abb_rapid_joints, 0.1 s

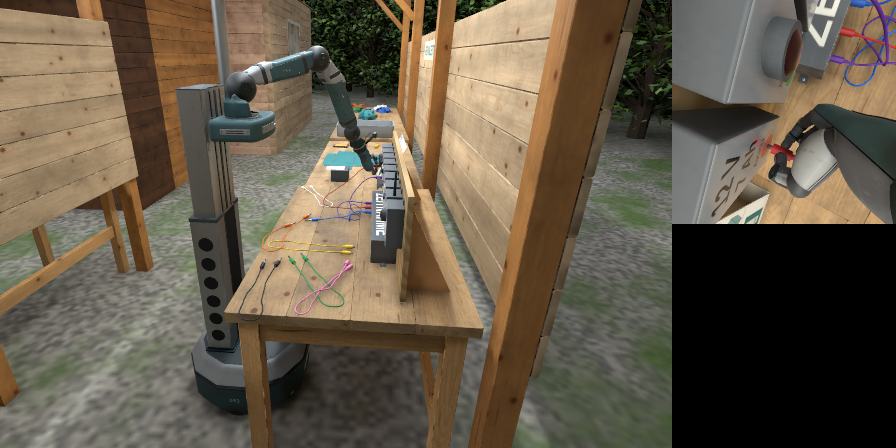R joints -36 67 90 -8 149, 588 392 1009, 51 76 -40, 3 -49 -87, 2, tips 19 35 106, 18 58 108, 6 45 63. Torso joints 915. Base. Camera 552 -1512 1509, -8 92 -39, 100 9 1
MoveAbsJ [-36.2,66.6,89.8,-8.4,149.1], vmax, fine, tool0;
g_MoveTo 1.8;
Set_thumb [18.6,34.9,106.5];
Set_index [18.3,58.3,107.6];
Set_middle [6.3,45.0,62.7];
Set_torso [914.7];
Set_base [0.0,0.0,0.0];

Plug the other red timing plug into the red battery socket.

MoveAbsJ [-35.8,65.5,90.9,-8.6,148.5], vmax, fine, tool0;
g_MoveTo 0.0;
Set_thumb [19.0,39.8,104.5];
Set_index [19.3,53.3,104.7];
Set_middle [6.3,45.0,62.6];
